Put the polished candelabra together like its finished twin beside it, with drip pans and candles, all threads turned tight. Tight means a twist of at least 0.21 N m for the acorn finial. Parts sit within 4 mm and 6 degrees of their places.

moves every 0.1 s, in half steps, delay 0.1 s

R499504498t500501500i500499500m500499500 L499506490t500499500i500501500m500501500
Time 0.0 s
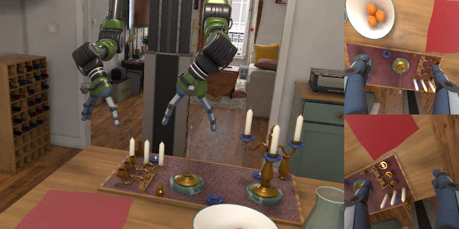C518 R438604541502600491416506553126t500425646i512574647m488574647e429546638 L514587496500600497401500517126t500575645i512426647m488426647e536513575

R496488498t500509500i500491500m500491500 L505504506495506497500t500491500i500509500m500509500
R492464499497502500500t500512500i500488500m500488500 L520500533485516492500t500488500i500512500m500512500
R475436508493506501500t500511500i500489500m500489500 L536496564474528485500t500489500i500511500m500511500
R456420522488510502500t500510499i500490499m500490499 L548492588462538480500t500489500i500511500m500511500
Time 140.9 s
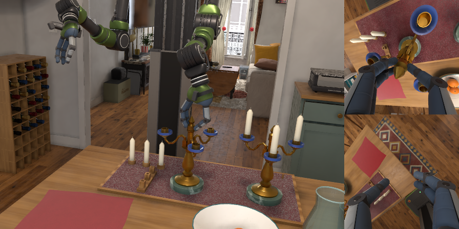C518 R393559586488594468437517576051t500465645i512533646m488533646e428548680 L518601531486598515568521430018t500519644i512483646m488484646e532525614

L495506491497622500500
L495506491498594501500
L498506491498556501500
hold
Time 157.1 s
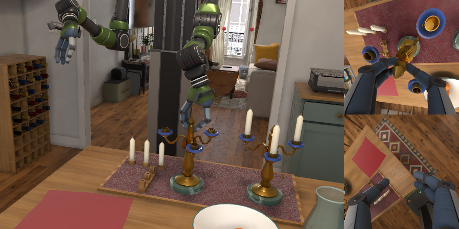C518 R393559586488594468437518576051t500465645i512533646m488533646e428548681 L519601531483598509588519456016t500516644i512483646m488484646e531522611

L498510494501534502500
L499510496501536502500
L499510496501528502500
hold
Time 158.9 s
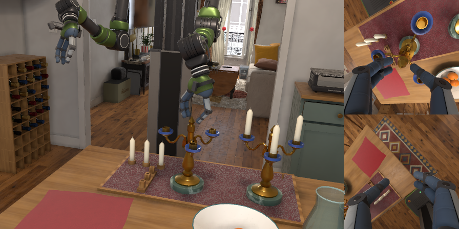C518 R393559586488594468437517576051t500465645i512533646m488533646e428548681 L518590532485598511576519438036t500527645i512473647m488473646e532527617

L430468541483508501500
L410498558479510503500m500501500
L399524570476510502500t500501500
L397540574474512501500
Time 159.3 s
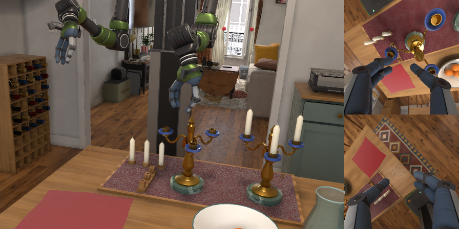C518 R393559586488594468437517576051t500465645i512533646m488533646e428548680 L505587540484599501573512432036t500527646i512473647m488473647e529536630

L404556576474512501500
L413570577474512501500
L424584578474510501500
L434594577477510501500
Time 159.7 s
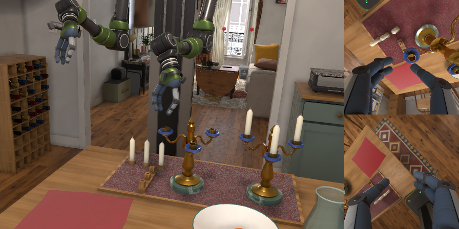C518 R393559586488594468437518576051t500465645i512533646m488533646e428548680 L490597553484598487568501427037t500528646i512473647m488474647e528542645

L443600575477510501500
L447604571480510501500
L457602560484508500500
L466598547487506500500
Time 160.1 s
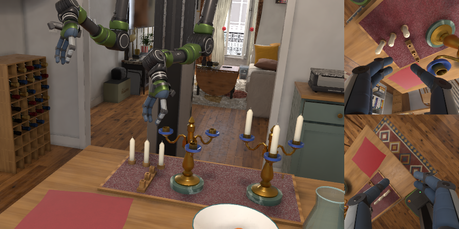C518 R393559586488594468437518576051t500465645i512533646m488533646e428548680 L481612565483596476564492424037t500528646i512473647m488474647e530546656

L478586529492504499500
L487574516494504500500
L494550505
hold
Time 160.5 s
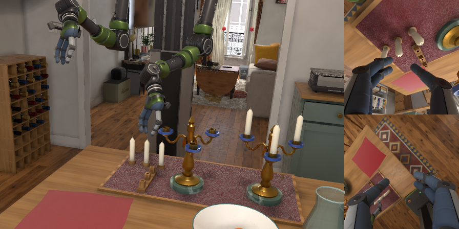C518 R393559586488594468437518576051t500465645i512533646m488533646e428548680 L478624569483595473563489423037t500528646i512473647m488474647e529546657

L500512497
hold
hold
L500532497t500495500i500505500m500505500
L500558494
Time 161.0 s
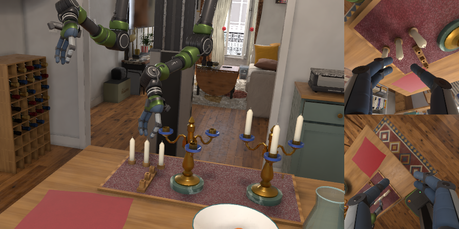C518 R393559586488594468437518576051t500465645i512533646m488533646e428548680 L478625569483595472563489423037t500528646i512473647m488474647e529546656

L500576494t500495500i500505500m500505500
L499574496t500495500i500505500m500505500
L500554497t500495500i500505500m500505500
Lt500495500i500505500m500505500
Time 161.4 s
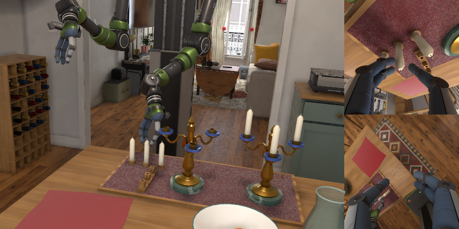C518 R393559586488594468437518576051t500465645i512533646m488533646e428548680 L478636569483595473563489423024t500521646i512480647m488480647e525544652

Lt500495500i500505500m500505500
Lt500495500i500505500m500505500
Lt500495500i500505500m500505500
Lt500499500i500503500m500501500
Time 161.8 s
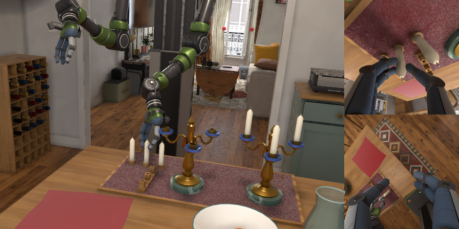C518 R393559586488594468437518576051t500465645i512533646m488533646e428548680 L479637569483595472563489423014t500516646i512485647m488485647e525544651

Lt500492497i500506498m500506498
Lt500485493i500511495m500511495
L499494496t500480490i500515493m500515493
L499472496t500482491
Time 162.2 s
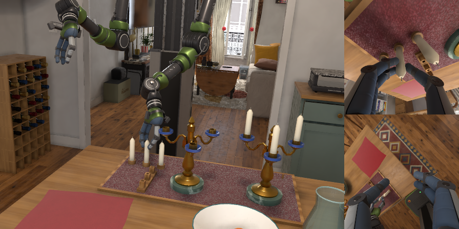C518 R393559586488594468437518576051t500465645i512533646m488533646e428548680 L479637569483595473563489423010t500514645i512486647m488487646e525544651

L499446493i500516494m500515494
L500428484502502499500
L500420466504504499500
L498420439507506499500
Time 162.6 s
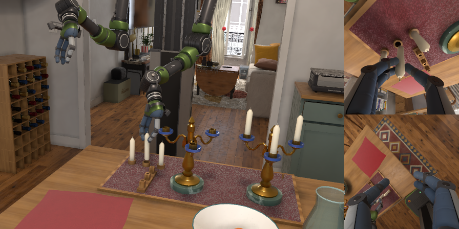C518 R393559586488594468437518575051t500465645i512533646m488533646e428548680 L479626568483595474562489422009t500513644i512486647m488486646e528545654

L496424412509508498500
L496430390510510499500
L496434378510512499500
L502436372510516499500
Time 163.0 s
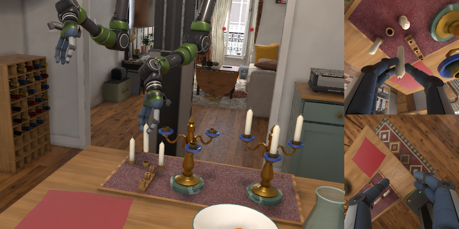C518 R393559586488594468437518576051t500465645i512533646m488533646e428548680 L478614552482596480558493419009t500513644i512486647m488486646e524541644

L512434372509518498500
L524434374509520498500
L542434380506520498500
L559434387506522498500
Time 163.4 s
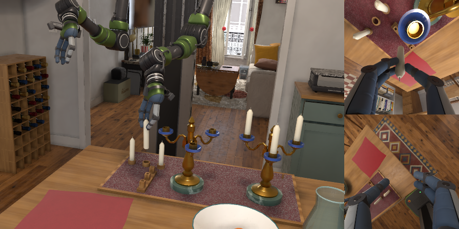C518 R393559586488594468437518576051t500465645i512533646m488533646e428548680 L481602533481597487549497413009t500513644i512486647m488486646e521532627

L576434398505524496500
L588436409503524495500
L600440420500524494500
L607442428500522494500t500484493i500516493
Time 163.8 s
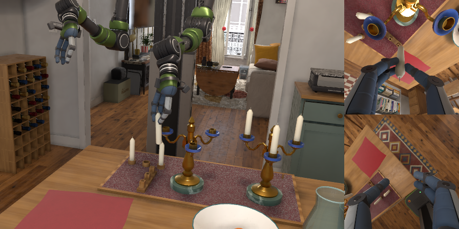C518 R393559586488594468437518576051t500465645i512533646m488533646e428548680 L494591518482598491536498407009t500513644i512486647m488486646e525525616

L608444432500520494500
L606448436499518493500
L590468445499514493500
L563500460499510496500
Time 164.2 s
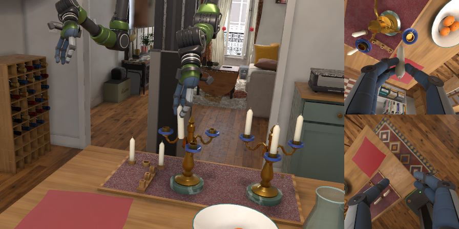C518 R393559586488594468437518576051t500465645i512533646m488533646e428548680 L511582508485599493526497404009t500513644i512486647m488486646e532521610

L535520473500506497500
L515522484
hold
hold
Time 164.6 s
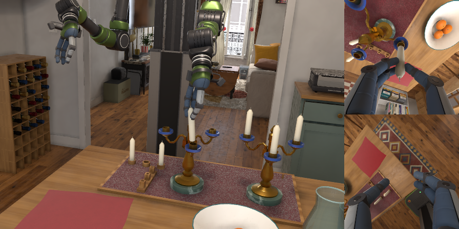C518 R393559586488594468437517576051t500465645i512533646m488533646e428548680 L516583506486599493523497403009t500513644i512486647m488486646e534519607

hold
L506512492502500506500
L514516488505500512500
L520518486506500516500
L518520487506500516500
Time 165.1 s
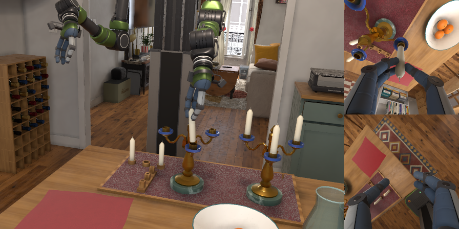C518 R393559586488594468437518576051t500465645i512533646m488533646e428548680 L517584506482598495523499403009t500513644i512486647m488486646e536518606

L512520490
L505520490
L501520492t500485494i500517492m500516493
L499520490
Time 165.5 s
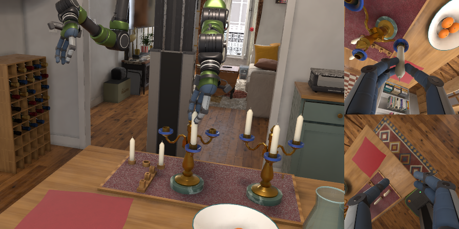C518 R393559586488594468437517576051t500465645i512533646m488533646e428548680 L519587505477597497523502403009t500513644i512486647m488486646e537516605

hold
L499512490
hold
hold
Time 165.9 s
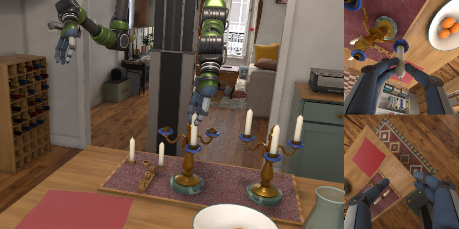C518 R393559586488594468437518576051t500465645i512533646m488533646e428548680 L519588505477597497523502403009t500513645i512487646m488487646e537516604

L501518492
L499526493
L499532493
L499534493
L499534493
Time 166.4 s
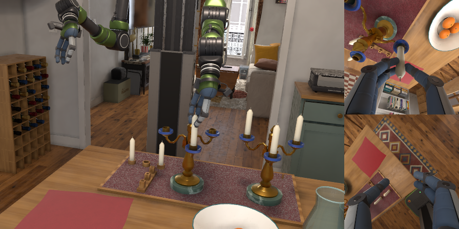C518 R393559586488594468437518576051t500465645i512533646m488533646e428548680 L519590505477597496523502403009t500513645i512487646m488487646e537515603

L498534491
L499530493
hold
hold
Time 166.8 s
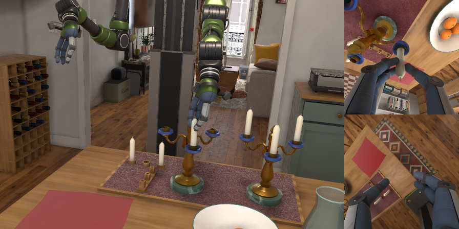C518 R393559586488594468437518575051t500465645i512533646m488533646e428548680 L519592505476597496523502403009t500513645i512487646m488487646e537514603

hold
L499522490
hold
hold
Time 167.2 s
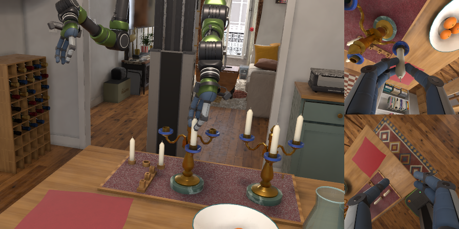C518 R393559586488594468437518575051t500465645i512533646m488533646e428548680 L519592505476597496524502403009t500513645i512487646m488487646e537513602

hold
Lt500492497i500508497m500508497
Lt500499500i500501500m500501500
Lt500502500i500499500m500499500
L498516491t500503500i500497500m500497500
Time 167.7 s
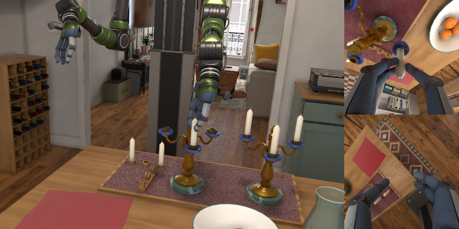C518 R393559586488594468437518576051t500465645i512533646m488533646e428548680 L519592505476597496524502403011t500515645i512486646m488486646e537513602

L498492491t500503500i500496500m500496500
L499462493t500508500i500491500m500492500
L497438497503498500500t500510500i500488500m500489500
L494428505504494502500i500492500m500492500
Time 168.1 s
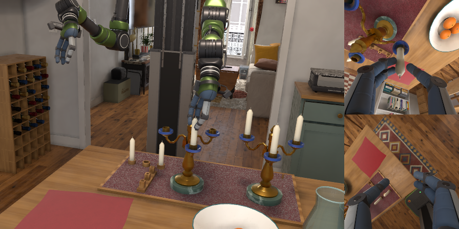C518 R393559586488594468437517576051t500465645i512533646m488533646e428548680 L519588506477597497524503403027t500523645i512478646m488478646e537517605

L480430522507488502500
L462446545510482502500
L445478571511476501500
L430510591511470501500
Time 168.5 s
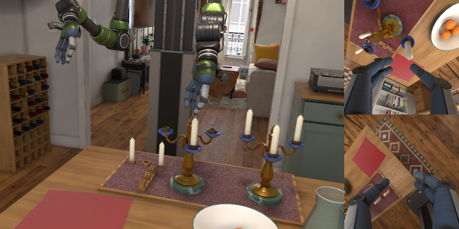C518 R393559586488594468437517576051t500465645i512533646m488533646e428548680 L514577513476597499532507406036t500527645i512474647m488474646e535523612

L424534602511466501500
L423548607508462501500
L430558609506460498500
L439568610503460497500
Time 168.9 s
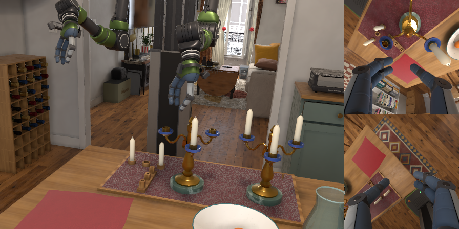C518 R393559586488594468437517576051t500465645i512533646m488533646e428548680 L502583531476597498551511415036t500527645i512474647m488474646e531534626

L450578611497460497500
L461586609493462495500
L472592606488464495500
L480596601485468495500
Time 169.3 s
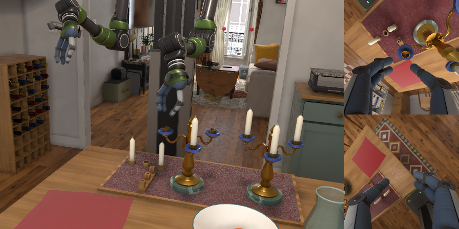C518 R393559586488594468437517576051t500465645i512533646m488533646e428548680 L495596549480597490569507428036t500527645i512474647m488474646e530542642

L487600590483472496500
L491602576482476497500
L493602556483480499500
L495600538485484497500
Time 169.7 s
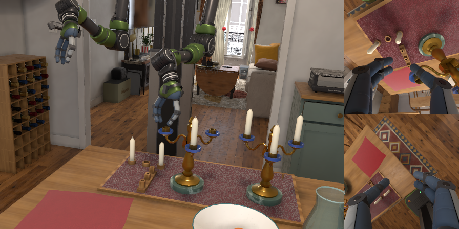C518 R393559586488594468437518576051t500465645i512533646m488533646e428548680 L494612563484596478579499438036t500527645i512474647m488474646e533546655

L497590521487490498500
L499578511492492499500
L498552504
hold
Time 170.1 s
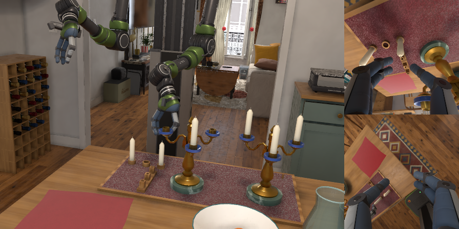C518 R393559586488594468437517576051t500465645i512533646m488533646e428548680 L493624566486595471582495443036t500527645i512474647m488474646e532546656

hold
hold
L500506497
hold
L499520496t500496500i500505500m500504500
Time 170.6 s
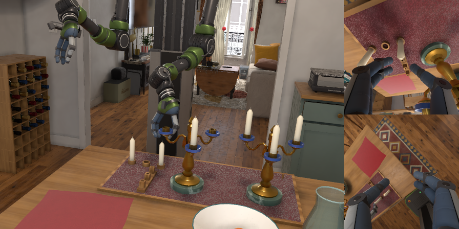C518 R393559586488594468437518576051t500465645i512533646m488533646e428548680 L493625566486595471582495443036t500527645i512474647m488474646e532546656

L500546494
L500568494i500505500m500504500
L502576496t500496500i500505500m500504500
L499564496i500505500m500504500
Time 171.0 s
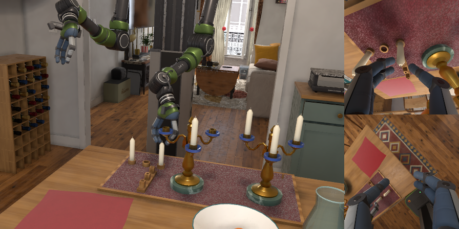C518 R393559586488594468437518576051t500465645i512533646m488533646e428548680 L493632566486595471582495443028t500523645i512478646m488478646e531546654

L500542497t500496500i500505500m500504500
Lt500496500i500505500m500504500
Li500505500m500504500
Lt500496500i500505500m500504500
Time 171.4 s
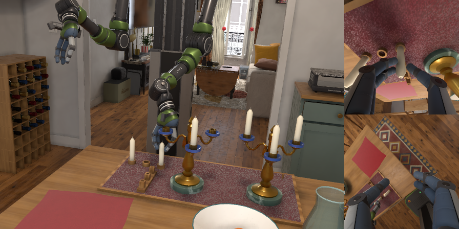C518 R393559586488594468437518576051t500465645i512533646m488533646e428548680 L494638566486595471582495443017t500518645i512485647m488483646e528544650

Li500505500m500504500
Lt500501501i500501500m500504501
Li500500499m500505500
Lt500496499i500504499m500502499
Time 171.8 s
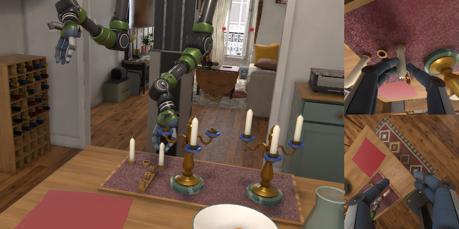C518 R393559586488594468437518576051t500465645i512533646m488533646e428548680 L494638566486595471582495443014t500518646i512487647m488487647e528544650

Lt500488495i500509497m500506497
L499502496t500487495i500509497
L499482496t500488495i500510496m500508497
L499458496t500488495i500511496m500509496
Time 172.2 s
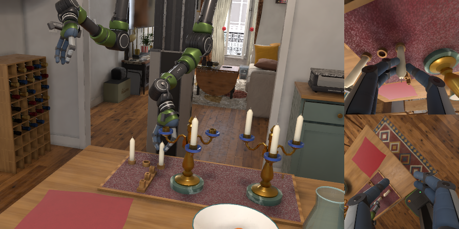C518 R393559586488594468437518576051t500465645i512533646m488533646e428548680 L493637566486595471582495443011t500515645i512488647m488487646e529544651

L503436495500496500500
L509420492498490501500t500487495i500512495
L521410485498486501500t500486494i500513495m500511496
L536404477500482500500t500484493i500514494m500512495
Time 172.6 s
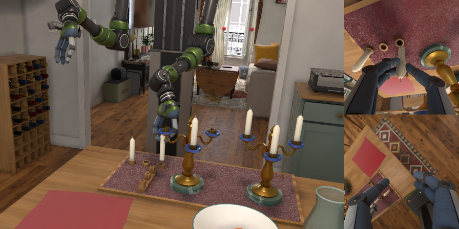C518 R393559586488594468437518576051t500465645i512533646m488533646e428548680 L495624565487594470584495447010t500515644i512488646m488487646e532546656

L554400465500478500500i500515493m500513494
L569400455501474502500t500484493
L581400450503470500500
L587402447504468502500
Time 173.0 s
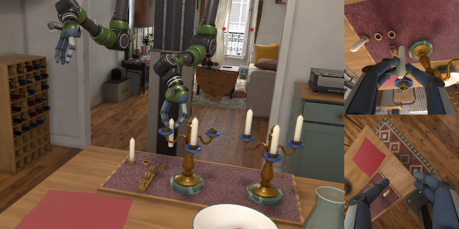C518 R393559586488594468437518576051t500465645i512533646m488533646e428548680 L505607559490595469591496459009t500515644i512488646m488487646e534546655

L592404448506468500500
L598408448507468499500
L601412449509468498500
L605418450509470498500t500486494i500514494m500511495
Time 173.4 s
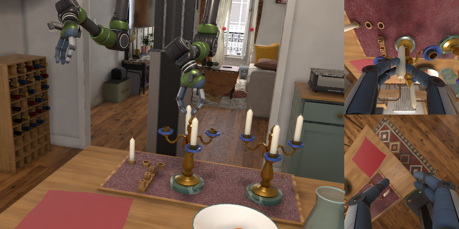C518 R393559586488594468437518576051t500465645i512533646m488533646e428548680 L521591551496596471597497476009t500515644i512488646m488487646e535545648

L602430453507474499500t500487495i500512495m500510496
L593448458507478499500t500489496i500511496m500509497
L568484469507484499500m500508497
L540514479504490499500
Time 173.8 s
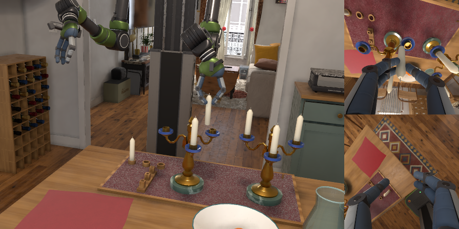C518 R393559586488594468437518576051t500465645i512533646m488533646e428548680 L536581544499597475599498489010t500515644i512488647m488487646e537542640

L519526489
hold
hold
L499506496
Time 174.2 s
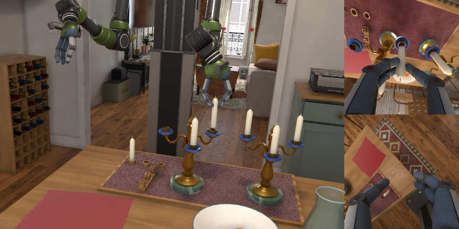C518 R393559586488594468437518576051t500465645i512533646m488533646e428548680 L539584543500597476600497491010t500515644i512488647m488487646e538541639

hold
hold
L503508503498498504500
L506512508496498508500
L508516512496500511500
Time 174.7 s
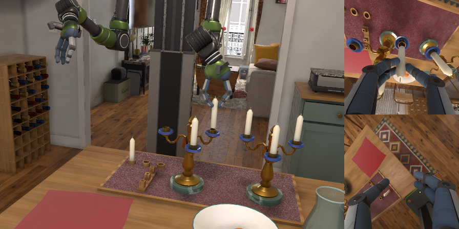C518 R393559586488594468437517576051t500465645i512533646m488533646e428548680 L539584544499597475600499491010t500515644i512488647m488487646e538542640

L508516509498500510500
L504518505
L502516499
L500516497
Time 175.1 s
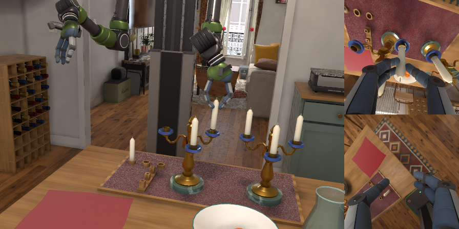C518 R393559586488594468437518576051t500465645i512533646m488533646e428548680 L540586545495596474600503491010t500515644i512488647m488487646e540543642

L499516496
L499514496
hold
hold
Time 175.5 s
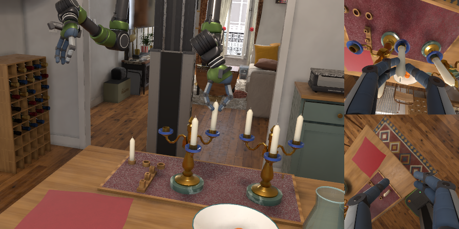C518 R393559586488594468437517576051t500465645i512533646m488533646e428548680 L540588545494596474600503491010t500515644i512488647m488487646e540543643

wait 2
L500506497500500500500
L500508497t500487495i500514493m500511495
L500516497t500485494i500515493m500513495
L499522496i500516492m500513494
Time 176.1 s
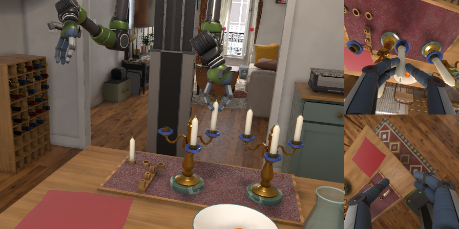C518 R393559586488594468437518576051t500465645i512533646m488533646e428548680 L540588545494596473600503491010t500515644i512489646m488487646e540543643

L497530497i500516493
L497534497
L499534496
L499532496
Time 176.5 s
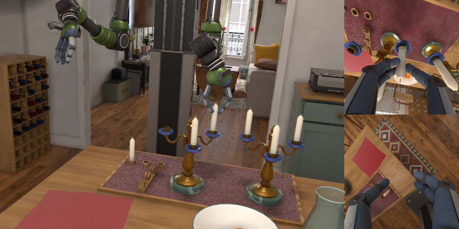C518 R393559586488594468437518576051t500465645i512533646m488533646e428548680 L539591545495596473600503491009t500515644i512489646m488488646e540543643

L500526497
L500520497
hold
hold
